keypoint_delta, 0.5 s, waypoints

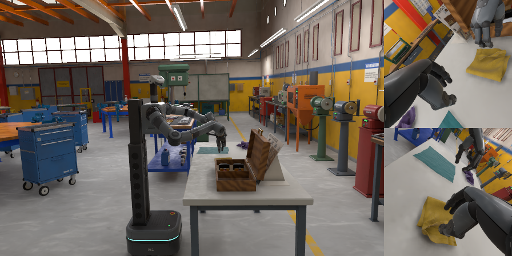R 211 519 2230, 1 100 2, 30 -2 95, 36, tips 17 20 124, 26 73 125, 6 73 125, -13 40 67. L 237 468 2455, 5 100 -3, -83 5 55, 30, tips 17 -24 123, 26 -70 124, 6 -70 125, -13 -40 66. Base. Camera 1429, 0 15 99, 100 3 0

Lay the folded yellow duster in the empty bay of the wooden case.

R534555594503501499495501501t500500500i500500500m500500500r500500500 L501500500495501503503500498t500500500i500500500m500500500r500500500 B500500500
